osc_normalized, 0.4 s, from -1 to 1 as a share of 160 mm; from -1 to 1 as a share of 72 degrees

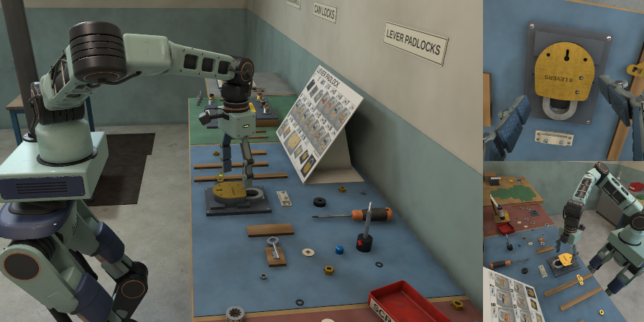R 472 -61 85, 1 0 -100, -40 91 -1, 96. Base. Camera 362 -1042 590, 11 90 -43, 99 -12 1

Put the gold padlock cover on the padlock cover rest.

[-0.106, -0.014, -0.086, 0.005, 0.001, -0.280, -0.40, 0.000, 0.000, 0.000]
